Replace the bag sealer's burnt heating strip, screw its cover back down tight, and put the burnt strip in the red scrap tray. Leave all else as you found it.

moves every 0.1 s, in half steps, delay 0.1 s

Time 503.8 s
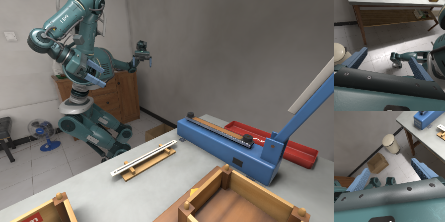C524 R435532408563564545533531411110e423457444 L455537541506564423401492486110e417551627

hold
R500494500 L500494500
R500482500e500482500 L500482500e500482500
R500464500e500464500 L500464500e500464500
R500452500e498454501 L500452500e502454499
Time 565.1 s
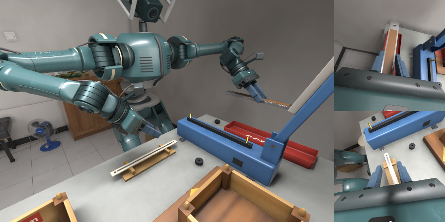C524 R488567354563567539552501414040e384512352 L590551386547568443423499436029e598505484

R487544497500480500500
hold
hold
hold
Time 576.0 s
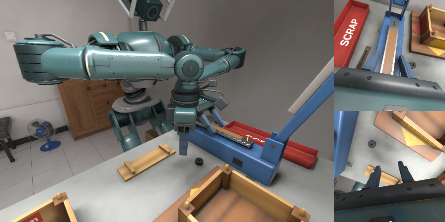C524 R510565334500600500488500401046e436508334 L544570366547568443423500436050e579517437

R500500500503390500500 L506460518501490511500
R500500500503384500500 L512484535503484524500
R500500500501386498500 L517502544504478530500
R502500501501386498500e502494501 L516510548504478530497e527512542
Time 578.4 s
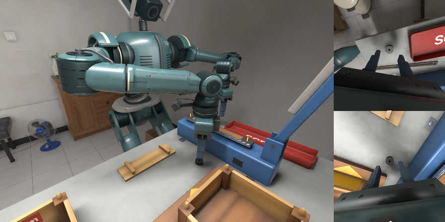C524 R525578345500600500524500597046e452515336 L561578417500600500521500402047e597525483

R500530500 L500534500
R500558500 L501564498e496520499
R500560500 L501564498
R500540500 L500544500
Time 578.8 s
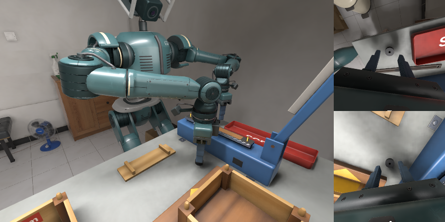C524 R525586345500600500524500597046e453519337 L561586417500600500522500402047e596529483

R499520502 L499522502
hold
hold
R500500500500500500467 L500500500500500500466
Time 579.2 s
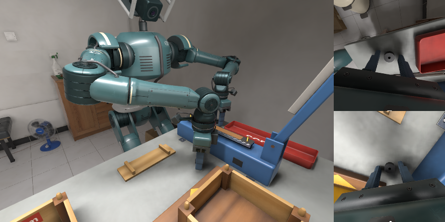C524 R525590345500600500524500597046e453520337 L561590417500600500522500402047e596530483

hold
hold
hold
hold
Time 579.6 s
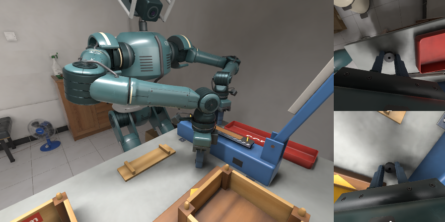C524 R525590345500600500524500597026e453520337 L561590417500600500522500402026e596530483

hold
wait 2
R500480500 L500480500
R501458498 L497456497
R510436498 L486430488
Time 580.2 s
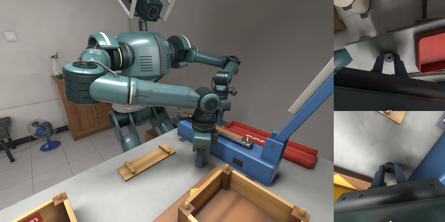C524 R525587345500600500524500597026e453518337 L561588417500600500522500402025e596528483

R523424498 L470414479
R541422498 L452416467
R554428499 L437426456
R567440499 L427440450e482474405
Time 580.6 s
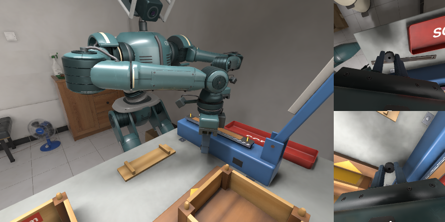C524 R530573345500600500524500597026e456513337 L555573413500600500521499402025e596524475

R575448499498500499500 L421450448e471470399
R579454500 L417458446e463474399
R581460498 L417462444e459460407
R585464500498500499500 L415468442e452452408
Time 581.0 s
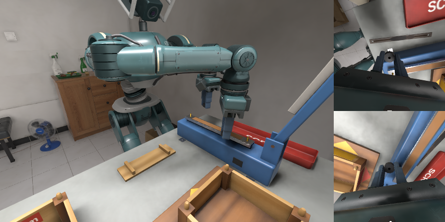C524 R545562345500600501524499597026e471508344 L539561402501600500521500402025e590519454

R582470500 L418472445e447468417
R552484500 L448484465e464486447
L482492487e487494484
hold
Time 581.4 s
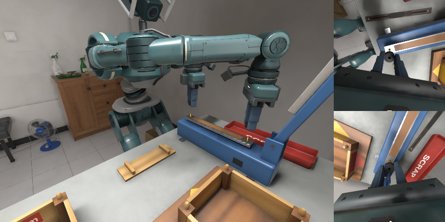C524 R560555345500600501524499597026e486505355 L523556392500600501521501402025e581511438

hold
hold
hold
R500516500 L502518501
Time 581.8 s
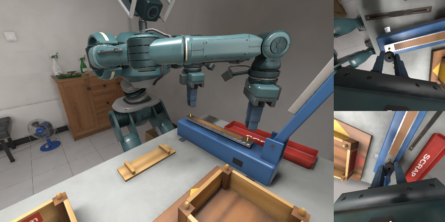C524 R560556344500600500524500597026e486505355 L523556392500600500521500402025e581511438

R503532500 L502534501
R503538500 L503538500
R502532501 L500534500
R500524500 L500526500
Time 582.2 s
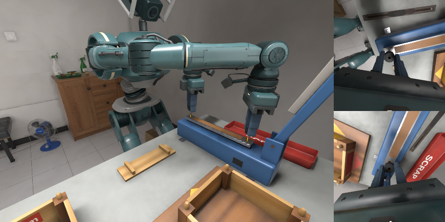C524 R560562344500600500524500597026e487508355 L523562392500600500521500402025e581514438

R500518500 L499520502
R500512500 L500510500
hold
hold
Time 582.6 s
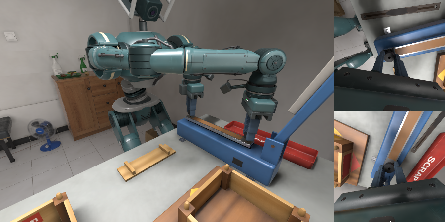C524 R560565344500600500524500597026e486510355 L523565392500600500521500402025e581517439

L502500501
R500498500
hold
R500502500 L502504501
R500508500 L502510501
R500510500500526500500 L502512501501526498500
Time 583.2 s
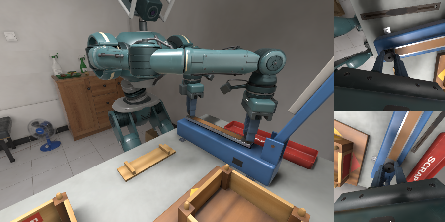C524 R560565344500600500524500597026e486510355 L523565392500600500521500402025e581517439

R501508498500570500500 L502512501503570500500
R501504498498602499500 L502504501503602500500
R501504498498614499500 L502502501503614500500
R500504497498616499500 L502502501503616500500
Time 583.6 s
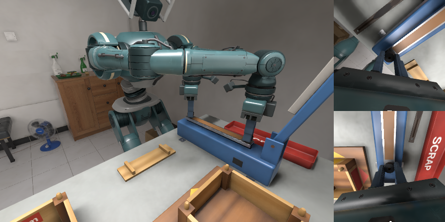C524 R560566345501600500569499572026e486510355 L523567392500600500469500405025e581517439

R498504499497618500500 L502502501503616500500
R498504499499616502500 L502502501503614500500
R498504499500616500500 L502502501504614498500
R498504499500616500500 L503502500504616498500
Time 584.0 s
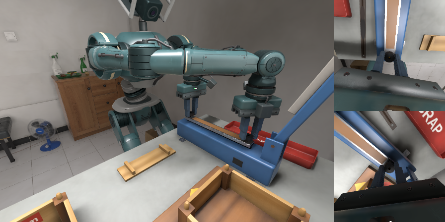C524 R560566345501600500600499496026e486510355 L523567392499600499408499460025e581516439

R498504499499616502500 L503502500504616498500
R497504500499618502500 L503502500503616500500
R497504500500618500500 L503502500503614500500
R497504500500616500500 L503502500501614498500
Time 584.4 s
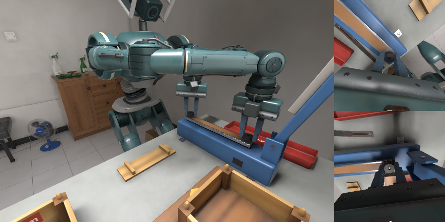C524 R560566345501600500564500423026e486510355 L523567392499600500409499541025e581516439

R497504500499616502500 L503502500501616498500
R496504502499566502513 L502502501501566498514
R496504502499476502500 L502502501501474498500
R500502500500412500500 L502502501500410500500
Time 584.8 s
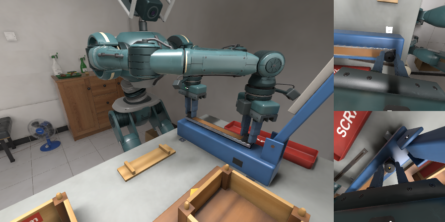C524 R560567345500600500512500401034e486510355 L523567392500600500446500584030e581515439

R501500498500390500500 L500498500498388499500
R500500500500386500500 L498498499498386499500
R500498500500386500500 L498500499498386499500
R500498500502384501500 L500500500498384499500
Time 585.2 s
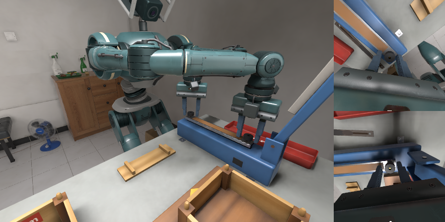C524 R560567345501600500579499439039e486510354 L523567392500600500402500520039e581516439

R500500500502384501500 L500500500498384499500
R500500500502384501500 L500500500498384499500
R501500498500384500500 L500500500497384500500
R500500500500386500500 L500498500497386500500
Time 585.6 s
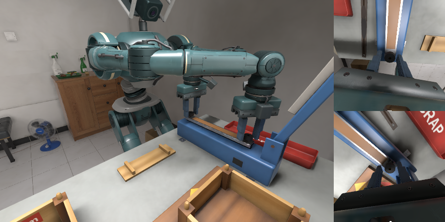C524 R560566345500600500598500518039e486511354 L523567392500600501420500441039e581517439

R500500500500386500500 L500500500498386499500
R500500500502386501500 L500500500498386499500e500498500
R500500500502386501500 L500500500498386499500
R502500501500434500474 L500500500500434500474
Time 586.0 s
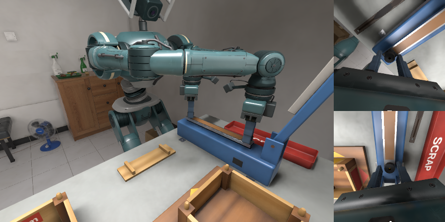C524 R560566344500600500553500585039e486511354 L523567392500600500490500401039e581517439

R500500500500522500500 L498502499502522501500
R500500500500590500500 L500500500502590501500
R500500500500614500500 L500500500502614501500
R500500500498614499500 L502498501502614501500
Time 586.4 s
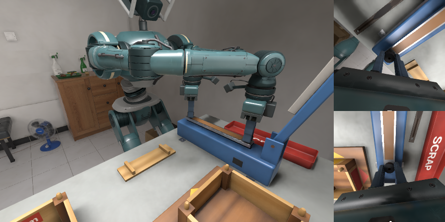C524 R560566345500600500570500571026e486510355 L523567392500600500468500405025e581517439

R500500500498614499500 L502498501502616501500
R500500500500614500500 L502498501503614500500
R500500500500616500500 L502498501501614498500
R500500500498616499500 L502498501503614500500
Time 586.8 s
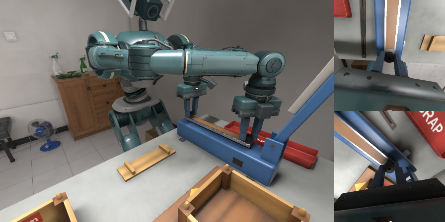C524 R560566345500600500600500496026e486510355 L523567391500600500408500460025e581516439

R500500500500614500500 L502498501503614500500
R499500502500614500500 L503498503503616500500
R499500502497614500500 L503498503503614500500
R497500500499614502500 L503498503503614500500
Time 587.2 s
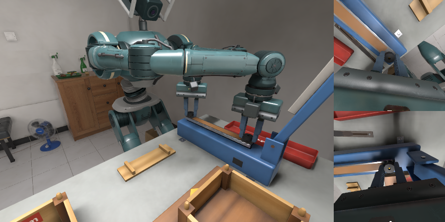C524 R560566345501600500564500423026e486510355 L523567391500600500409500541025e581516439

R497500500499616502500 L503498503503616500500
R497500500500590500500 L503498503503590500500
R499500502500546500500 L503498503503546500500
R499500502499512502500
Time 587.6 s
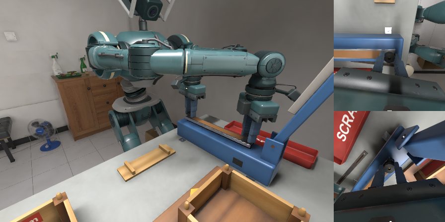C524 R560566344501600501498501400026e486510355 L523567392500600500458500591025e581515439

hold
hold
R497500500499452502513 L504498501501452498514
R499500502499406502500 L504498501500406500500
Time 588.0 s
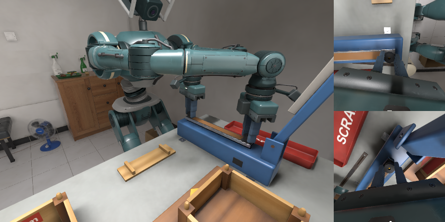C524 R560566344501600500499500400025e486510355 L523567392500600500457500590026e581515439

R500500500500386500500 L502500501500384500500
R500500500502384501500 L499502502498384499500
R500500500502384501500 L498500499498386499500
R502500501500386500500 L500498500498386499500
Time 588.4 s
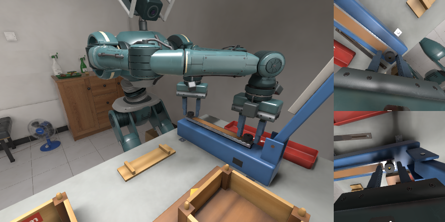C524 R560566344500600500573500431039e486510355 L523567392500600500405500530039e581516439

R500500500500386500500 L500500500498386499500
R500500500500384500500 L499500502498384499500
R500500500502384501500 L499500502497384500500e500498500
R500500500502386501500 L500500500497386500500
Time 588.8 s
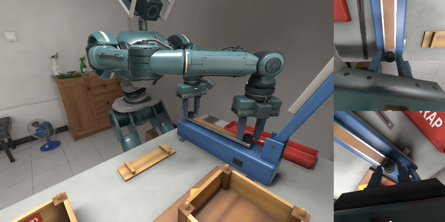C524 R560566345501600500600499508039e486510355 L523567392500600500414500449039e581517439

R500500500502386501500 L500500500498384499500
R500498500500386500500 L500500500500384500500
R500500500500386500500 L500500500500386500500
R500500500500398500474 L500500500498400499474
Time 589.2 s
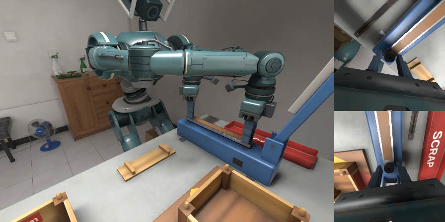C524 R560566345501600500553500585039e486511355 L523567392500600501490501400039e581517439

R500500500500478500500 L500500500498478499500
R500500500500562500500 L500500500500562500500
R500500500500606500500 L500500500502606501500
R500500500500616500500 L499500502502616501500
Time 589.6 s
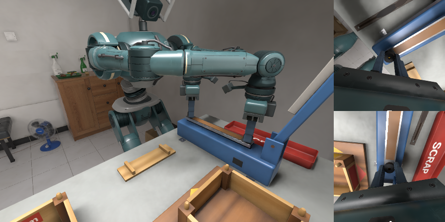C524 R560566345500600500562500579026e486511354 L523567392500600500479500402025e581517439

R500500500500616500500 L499500502503616500500
R500500500500614500500 L500500503503616500500
R500500500498616499500 L500500503504616501500
R500500500498614499500 L500500503506614500500
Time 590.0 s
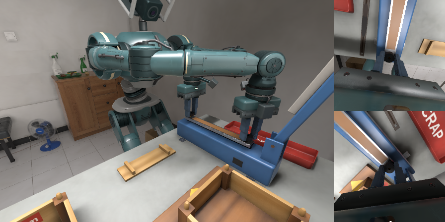C524 R560566345500600500600500496025e486511355 L523567391500600499409499460025e581516439

R500500500498616499500 L500500503504616498500
R500500500498616499500e500492500 L500500503503616500500
R500500500498616499500 L502500504503616500500
R500500500498614499500 L503500503503616500500
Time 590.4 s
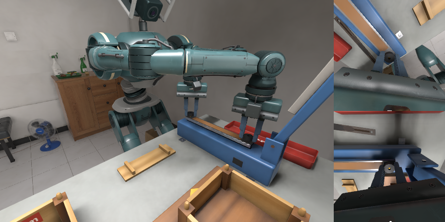C524 R560566345500600500571500430025e486510355 L523567391499600500405499532025e581516439

R500500500497614500500 L503500503504614498500
R498500499497600500514 L503500503501598498514
R497500500500522500500 L503500503501522498500
R500500500500438500500 L502500501500438500500
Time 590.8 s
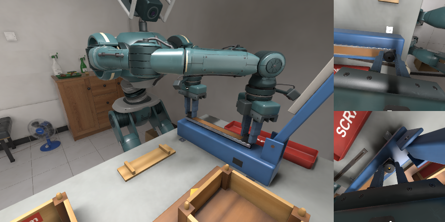C524 R560566345500600500512500401038e486510355 L523567392500600500446500584039e581515439

R500500500500394500500 L498500499500394500500
R502500501500386500500 L500500500498386499500
R500500500500384500500 L500500500498384499500
R500500500500386500500 L500500500498386499500
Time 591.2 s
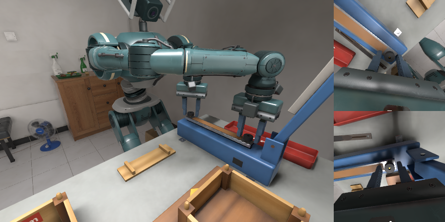C524 R560566345501600500573500431039e486510355 L523567392500600500405500530039e581516439

R500500500500386500500 L500500500498386499500
R500500500502386501500 L500500500498386499500e502498501
R500500500502384501500 L500500500498384499500
R500500500500384500500 L500500500498384499500
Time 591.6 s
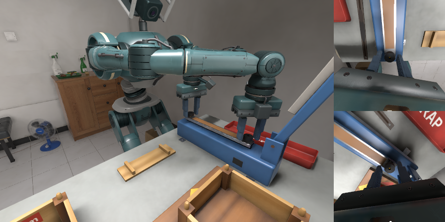C524 R560566345500600500598500518039e486510355 L523567392500600500420500440039e581516439

R500500500500386500500 L500500500497386500500
R501500498500386500500 L500500500497386500500
R502500501502384501500 L500500500500386500500
R500500500502400501473 L500500500500400500474
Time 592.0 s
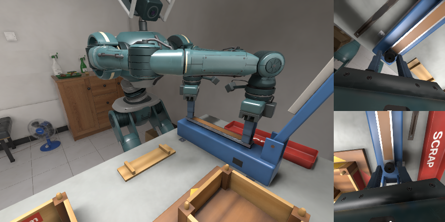C524 R560566345501600500561500579039e486510355 L523567392500600500480500402039e581517439

R500500500500478500500 L500500500500478500500
R500500500498562499500 L500500500500562500500
R500500500498606499500 L500500500500606500500
R500500500500616500500 L499500502502616501500
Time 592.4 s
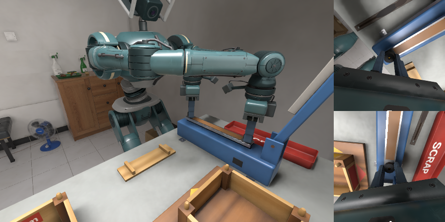C524 R560566344501600500562500578026e486510355 L523567392500600500479500402025e581518439

R500500500500616500500 L499500502503616500500
R500500500498614499500 L500500503503614500500
R500500500498614499500 L500500503503614500500
R500500500500614500500 L500500503503616500500
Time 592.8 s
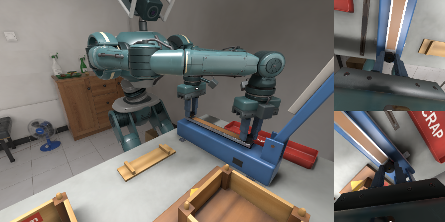C524 R560566345501600500600499506025e486510355 L523567391500600500413500450025e581517439

R500500500500614500500 L500500503503616500500
R500500500497616500500 L502500504504616498500
R500500500497616500500 L502500504504614498500
R500500500498616499500 L502500504504616498500
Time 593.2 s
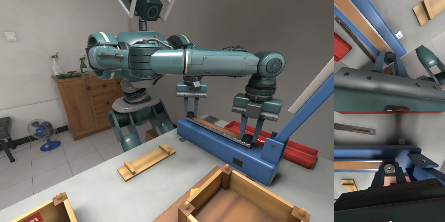C524 R560567345500600500571500430025e486510355 L523567391500600499405500532025e581516439

R500500500498614499500 L503500503503614500500
R500500500498608499500 L503500503503608500500
R500500500497570500500 L503500503503570500500
hold
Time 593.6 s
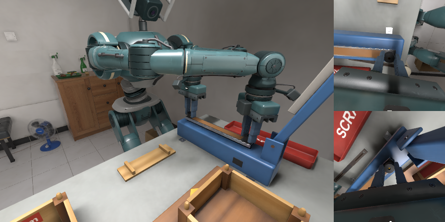C524 R560567344501600500501500400025e486510355 L523567391499600499455500589025e581515439

R500500500499504502500
hold
hold
R500500500500454500513 L503500503501454498514
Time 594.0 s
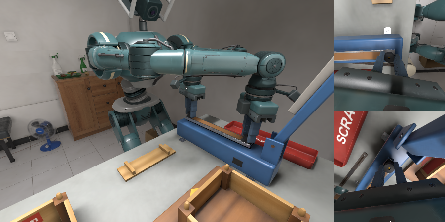C524 R560567344500600500497500400025e487510355 L523567391499600499459500591025e581515439

R500500500500406500500 L503500503501406498500
R500500500500386500500 L503500503501384498500
R499500502500386500500 L500500500500384500500
R500500500500386500500 L500500500498386499500
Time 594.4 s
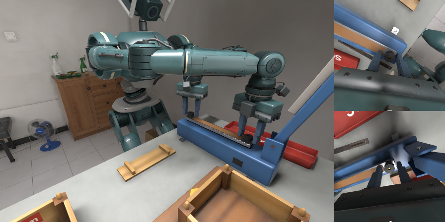C524 R560567345501600500557500418038e486510355 L523567392500600500413500549039e581516439

R500500500500384500500 L500500500498386499500e502498501
R500500500502384501500 L500500500498386499500
R500500500502386501500 L500500500498384499500
R500500500500386500500 L500500500498384499500
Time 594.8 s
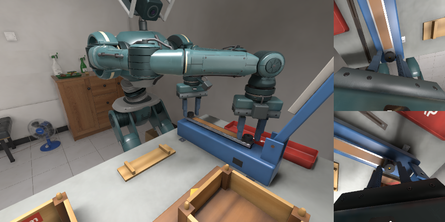C524 R560567344500600500599500487038e486510354 L523567392500600500405500469039e581516439

R500500500500384500500 L500500500498384499500
R500500500500384500500 L500500500498386499500
R500500500502386501500 L500500500497386500500
R500500500502386501500 L500500500497386500500e500500500
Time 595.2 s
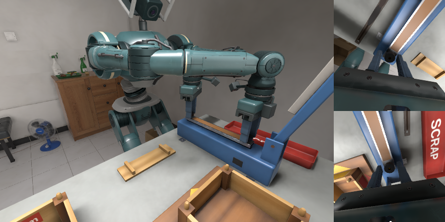C524 R560566345501600500576499565038e486510354 L523567392500600500460501408039e581517439

R500500500500400500474 L500500500498400499474
R500500500500476500500 L500500500500476500500
R500500500500562500500 L500500500502562501500
R502502501500606500500 L500500500502606501500
